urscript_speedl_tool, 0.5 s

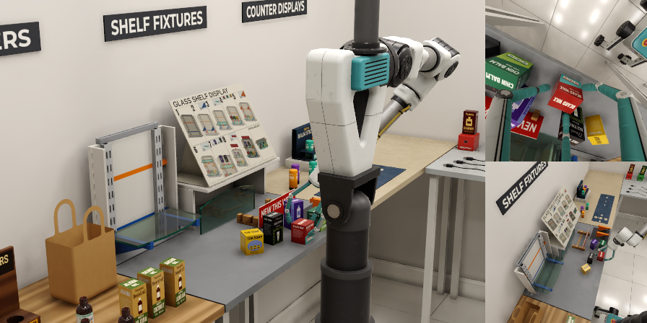R 179 785 2093, -34 93 11, -55 -10 -83, 76, tips 0 -44 199, 38 22 199, -38 22 199. Base. Camera 837, 0 27 96, 100 1 0

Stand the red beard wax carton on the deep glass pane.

speedl(in_tool([-0.001, -0.001, 0.003, 0.00, 0.00, 0.00]), a=5)
rq_move(152)
set_thumb([0.000, 0.010, 0.000])
set_index([-0.007, -0.006, 0.000])
set_middle([0.009, -0.004, 0.000])
set_base([0.000, 0.000, 0.000])
